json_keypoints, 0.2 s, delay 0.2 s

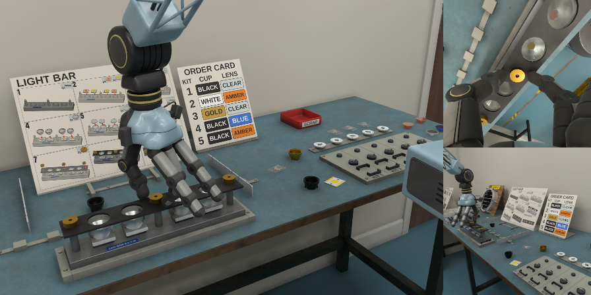R 458 562 906, 0 1 -100, -78 -63 -1, 36, tips 0 -31 176, 30 125 157, 0 29 178, -30 125 157. Base. Camera -289 663 1308, 88 -28 -39, -32 -95 -4
{"arm": {"points": [457.3, 561.1, 1026.3, 479.6, 579.6, 906.5, 436.0, 544.2, 906.1], "thumb": [0.0, -30.8, 175.5], "index": [30.3, 124.5, 157.2], "middle": [0.0, 28.7, 178.1], "ring": [-30.3, 124.5, 157.2]}, "base": [0.0, 0.0, 0.000]}

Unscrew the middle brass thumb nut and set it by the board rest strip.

{"arm": {"points": [457.5, 560.3, 1023.7, 477.5, 576.7, 903.9, 438.3, 544.7, 903.6], "thumb": [0.0, -26.8, 175.5], "index": [30.3, 124.6, 157.4], "middle": [0.0, 23.7, 178.1], "ring": [-30.3, 124.6, 157.4]}}
